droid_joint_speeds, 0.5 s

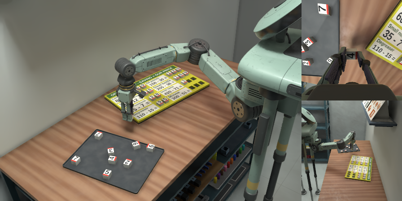R joints 24 105 -86 97 106 -92 54, 691 227 104, 1 0 -100, 34 -94 0, 30. Torso joints 612. Base. Camera -209 1060 1025, 55 -61 -57, -75 -65 -4

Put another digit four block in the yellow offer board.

[0.70, 0.05, 0.03, 0.25, 0.05, 0.06, 0.69, 0.79, 0.000, 0.000, 0.000, 0.000]
